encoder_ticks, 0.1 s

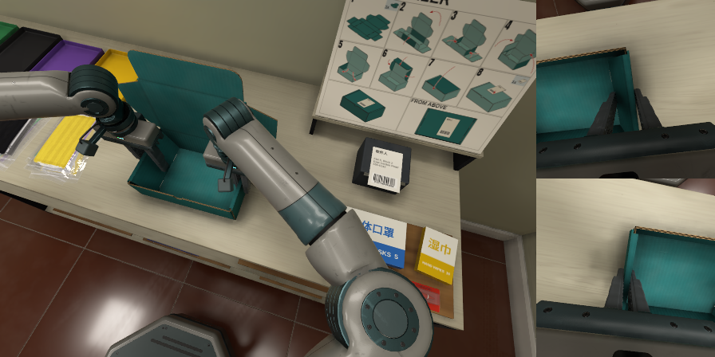R joints 94 26 -91 83 93 -91 56, 684 -137 32, 1 0 -100, -2 100 0, 9. L joints 104 23 -109 83 106 -78 57, 678 110 35, 0 -3 -100, -2 100 -3, 36. Torso joints 545. Base. Camera 446 -273 629, 42 12 -90, 29 -96 0
3112,2347,1014,2991,3102,1014,2682,9,3235,2307,810,2991,3251,1165,2701,36,545,0,0,2048

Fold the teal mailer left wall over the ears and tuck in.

3102,2345,1010,2986,3098,1023,2677,4,3235,2294,803,2986,3244,1158,2708,34,544,0,0,2048
